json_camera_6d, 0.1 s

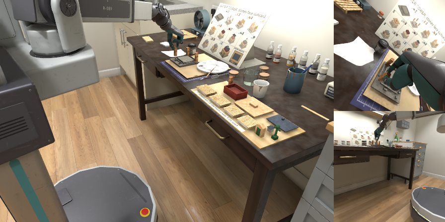R 48 -358 1330, 2 84 55, 91 -24 34, 0, tips 16 36 122, 16 61 122, 7 34 79, -8 30 71, -17 31 64. Base. Camera 1267, -2 -84 -54
{"arm": {"position": [0.048, -0.358, 1.330], "rotation": [-0.414, -0.490, 0.767, 0.910, -0.240, 0.338], "gripper": 0.000, "thumb": [0.016, 0.036, 0.122], "index": [0.016, 0.061, 0.122], "middle": [0.007, 0.034, 0.079], "ring": [-0.008, 0.030, 0.071], "little": [-0.017, 0.031, 0.064]}, "base": [0.000, 0.000, 0.000]}

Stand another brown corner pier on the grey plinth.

{"arm": {"position": [0.048, -0.356, 1.331], "rotation": [-0.413, -0.482, 0.772, 0.910, -0.240, 0.337], "gripper": 0.000, "thumb": [0.016, 0.042, 0.120], "index": [0.017, 0.056, 0.121], "middle": [0.007, 0.033, 0.077], "ring": [-0.008, 0.029, 0.068], "little": [-0.017, 0.031, 0.063]}, "base": [0.000, 0.000, 0.000]}
